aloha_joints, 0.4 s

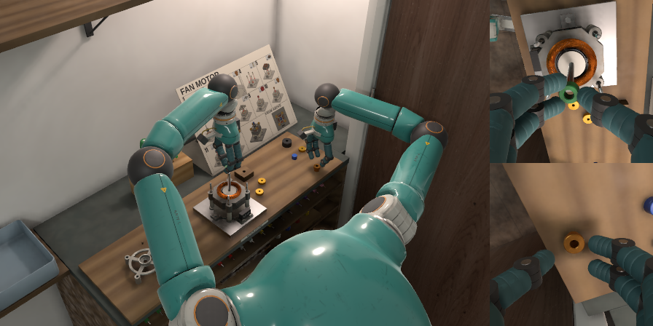R joints 75 92 -37 99 94 -95 37, 499 -414 66, 3 0 -100, 99 -13 3, 28, tips 0 -23 146, 12 22 147, -12 22 147. L joints 143 26 -86 63 -62 95 68, 510 -85 190, -3 0 -100, 100 1 -3, 9, tips 0 14 145, 12 -12 147, -12 -13 147. Torso joints 369. Base. Camera -371 440 1046, 64 -42 -64, -56 -83 -1
[2.488, 0.461, -1.506, 1.107, -1.082, 1.650, 1.192, 0.07, 0.000, 0.014, 0.145, 0.012, -0.012, 0.147, -0.012, -0.013, 0.147, 1.314, 1.599, -0.649, 1.733, 1.645, -1.660, 0.643, 0.22, 0.000, -0.023, 0.146, 0.012, 0.022, 0.147, -0.012, 0.022, 0.147, 0.369, 0.000, 0.000, 0.000]

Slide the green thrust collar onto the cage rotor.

[2.469, 0.473, -1.517, 1.168, -1.108, 1.600, 1.224, 0.00, 0.000, 0.009, 0.143, 0.012, -0.008, 0.145, -0.012, -0.009, 0.146, 1.314, 1.599, -0.649, 1.733, 1.646, -1.660, 0.643, 0.22, 0.000, -0.023, 0.146, 0.012, 0.022, 0.147, -0.012, 0.022, 0.147, 0.369, 0.000, 0.000, 0.000]
